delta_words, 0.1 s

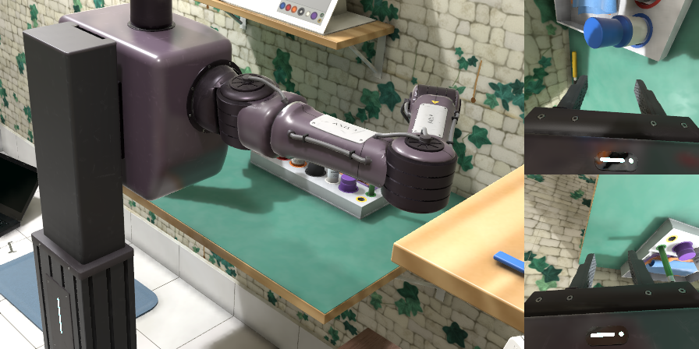R 362 731 1305, 18 86 47, -94 0 35, 47. L 6 767 1681, 38 76 53, -49 65 -58, 69. Base. Camera 852, 2 48 88, 100 -5 0

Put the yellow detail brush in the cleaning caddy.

R down 1 L left 3 down 2 away 13 tipnear 2 ccw 1 open 9
